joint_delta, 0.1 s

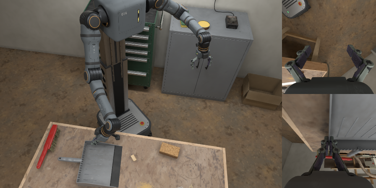R joints 22 18 58 -12 -97 -61, 439 -471 36, -33 -43 -84, 79 -62 0, 2. L joints -9 55 112 52 -87 -5, 423 384 162, 14 0 -99, 39 92 6, 106. Torso joints 933. Camera 1141 -682 1299, -51 39 -76, 59 81 3

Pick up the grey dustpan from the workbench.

R493507538505470492498 L498502501502502501500
